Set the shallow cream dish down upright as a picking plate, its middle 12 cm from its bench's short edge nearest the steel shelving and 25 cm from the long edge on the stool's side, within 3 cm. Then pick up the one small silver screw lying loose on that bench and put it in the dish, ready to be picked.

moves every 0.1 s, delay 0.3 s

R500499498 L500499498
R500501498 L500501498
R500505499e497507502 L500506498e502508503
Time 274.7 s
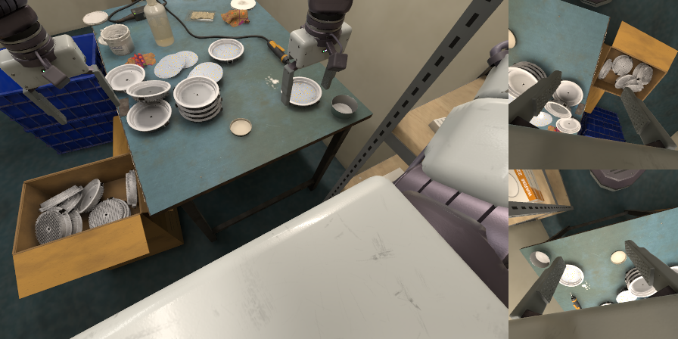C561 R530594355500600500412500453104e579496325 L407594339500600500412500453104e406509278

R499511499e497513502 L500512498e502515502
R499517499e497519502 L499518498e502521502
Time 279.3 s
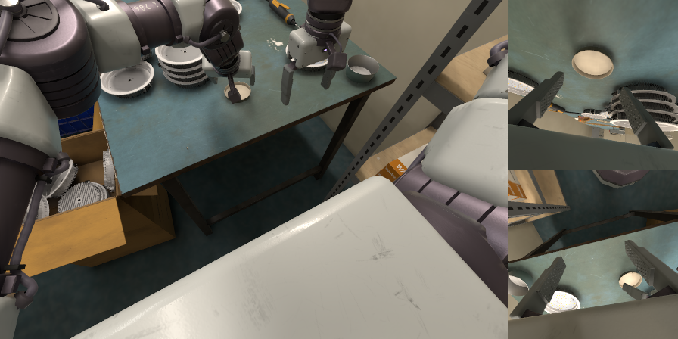C561 R530594355500600500412500453104e578495325 L486612386503583556400500505096e447535300

hold
hold
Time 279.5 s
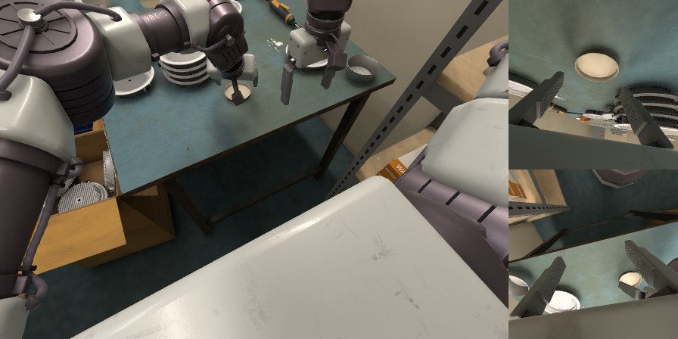C561 R530594355500600500412500453104e578495326 L487613387503583556400500505096e448537300

hold
hold
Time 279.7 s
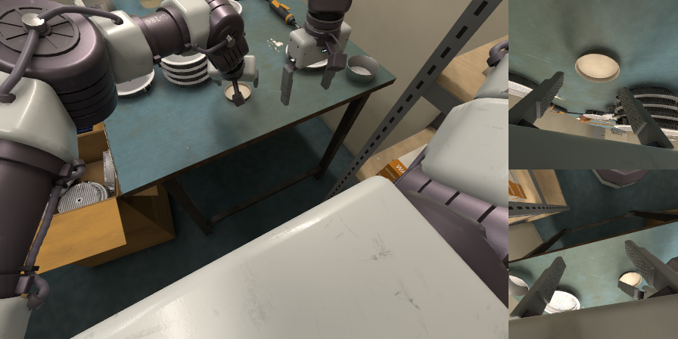C561 R530594355500600500412500453104e578496326 L487613387503583556400500505096e448538301

L499498498
L499498497
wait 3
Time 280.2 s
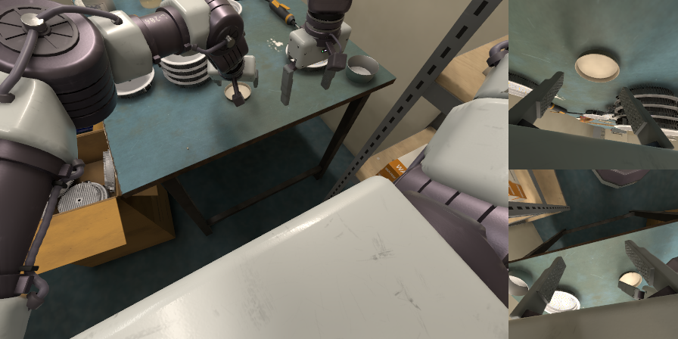C561 R530594355500600500412500453104e578496326 L487613387503583556400500505096e447537300

L499504501
L498510505
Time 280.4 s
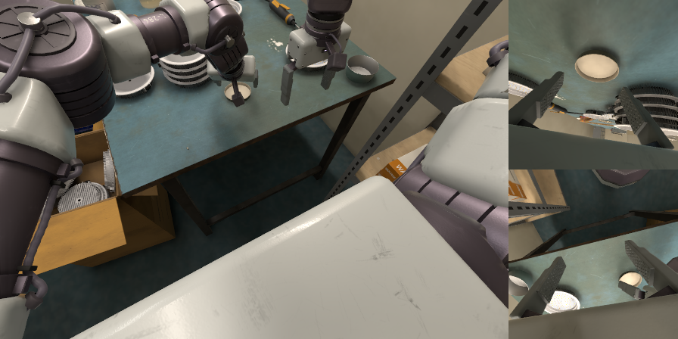C561 R530594355500600500412500453104e578496326 L487613387503582556400500505096e447537300

L498514507
L499515507
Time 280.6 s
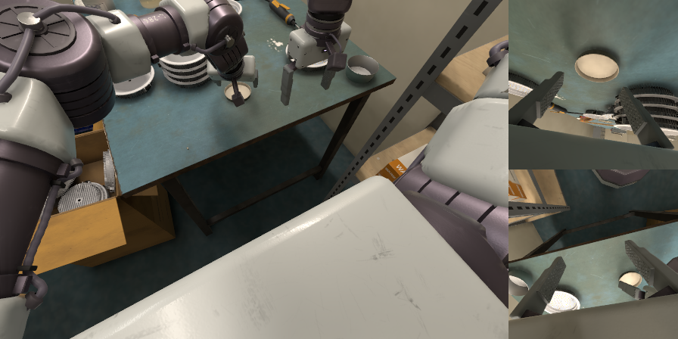C561 R530594355500600500412500453104e578496326 L487614387503583556400500505096e448538301

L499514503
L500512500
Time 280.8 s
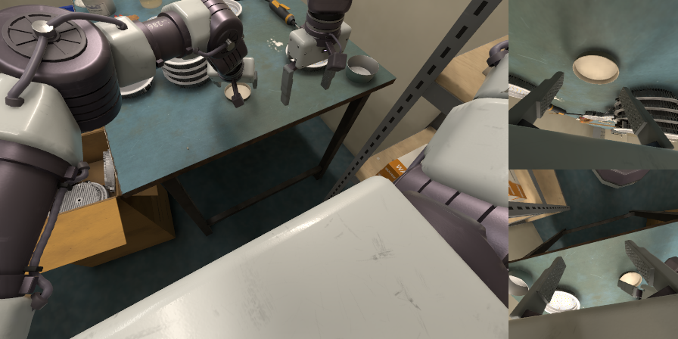C561 R530594355500600500412500453104e578496326 L486617389503583556400500506096e449541301

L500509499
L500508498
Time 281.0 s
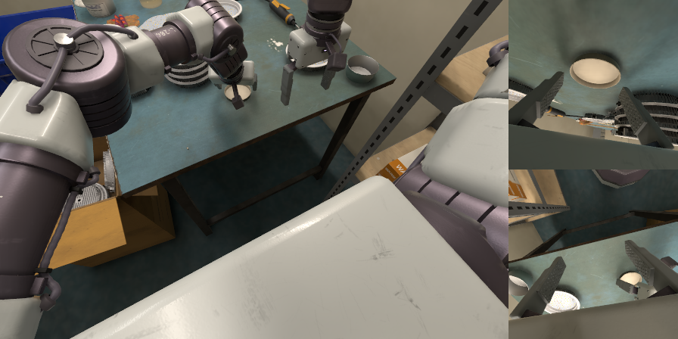C561 R530594355500600500412500453104e578496326 L486621390503583556400500506096e451543301

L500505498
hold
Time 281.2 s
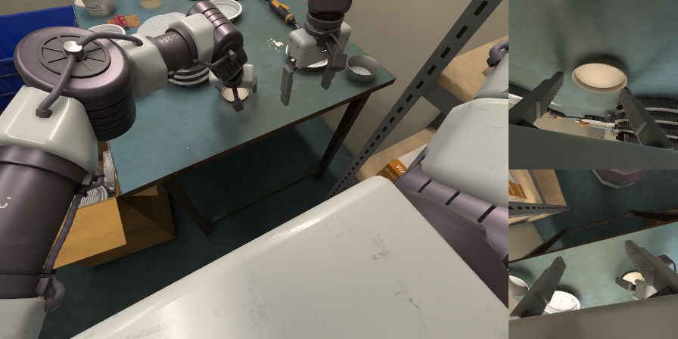C561 R530594355500600500412500453104e578496326 L486623391503583556400500505096e451545301

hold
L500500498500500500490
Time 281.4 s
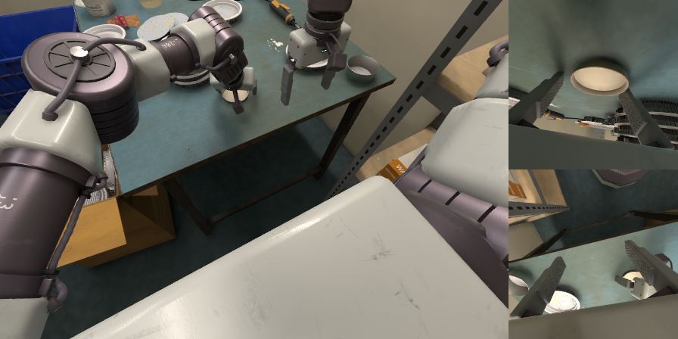C561 R530594355500600500412500453104e578496326 L486624390503582556400500505096e451546301

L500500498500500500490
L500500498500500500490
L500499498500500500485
